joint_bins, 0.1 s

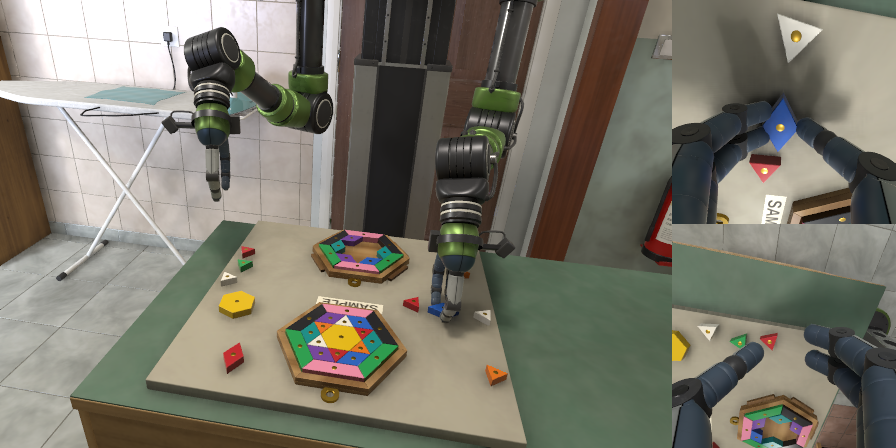R joints 21 -8 130 23 -89 150, 425 -309 978, 0 1 -100, -96 -27 0, 32, tips 0 -25 145, 12 24 147, -12 24 147. L joints -16 4 98 -13 -64 -160, 545 114 866, 0 0 -100, 100 6 0, 19, tips 0 19 145, 12 -18 146, -12 -18 147. Torso joints 684. Base. Camera 1164 6 1307, -89 -11 -45, -15 99 5

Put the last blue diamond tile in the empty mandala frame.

128 128 128 128 128 128 64 128 128 128 128 128 128 128 128 128 128 128 131 128 125 127 9 128 128 128 128 128 128 128 128 128 128 128 128 128
